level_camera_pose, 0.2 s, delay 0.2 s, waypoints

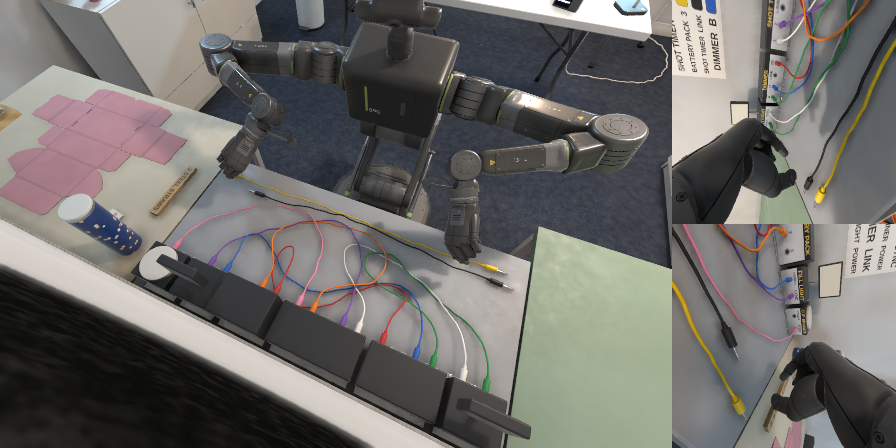R -339 707 591, -65 74 16, -24 0 -97, 11, tips 15 28 124, 15 66 125, 7 43 74, -10 40 66, -21 39 59. L 309 707 304, 54 75 -39, 58 0 82, 11, tips 15 -29 124, 15 -65 125, 7 -43 74, -10 -40 66, -22 -39 59. Base. Camera 789, -3 87 49, 100 3 0
R415677398435574516476500403011t500500500i500500500m500500500r500500500l500500500 L577677326554575461558500582011t500500500i500500500m500500500r500500500l500500500 B500500500

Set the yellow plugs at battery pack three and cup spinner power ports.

R418679401437574523465500406012i500501500m500501499r500500499 L586680327559574468548500588011t500502500 B501500500
